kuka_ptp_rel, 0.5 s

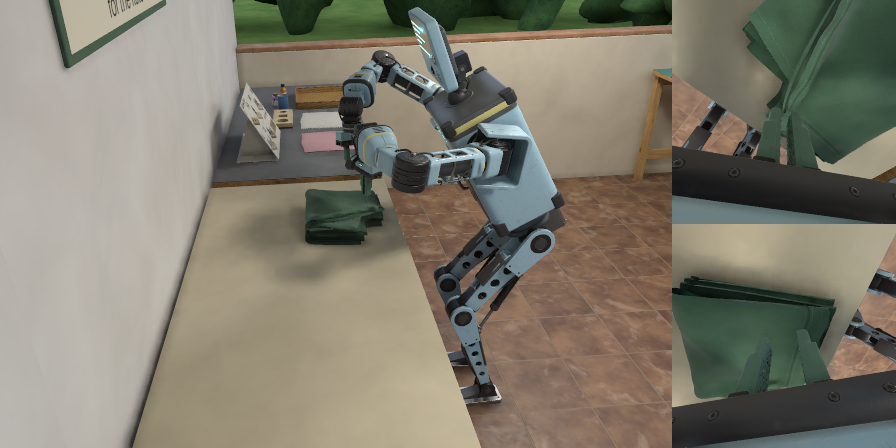R joints 151 31 -118 109 116 -65 132, 472 -109 970, 1 14 -99, -91 -40 -6, 29. L joints 126 36 -89 115 98 -86 111, 445 108 955, 1 -10 -99, 54 -84 9, 8. Torso joints 379. Base. Camera 619 1917 1764, -3 -89 -46, -100 5 -3

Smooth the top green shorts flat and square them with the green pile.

R: PTP_REL {A1 -1.15, A2 1.05, A3 2.28, A4 -4.44, A5 2.14, A6 -2.91, A7 -10.04}
R: GRIP(33.3)
L: PTP_REL {A1 0.39, A2 -1.57, A3 1.71, A4 1.48, A5 1.84, A6 0.32, A7 -8.31}
L: GRIP(0.3)
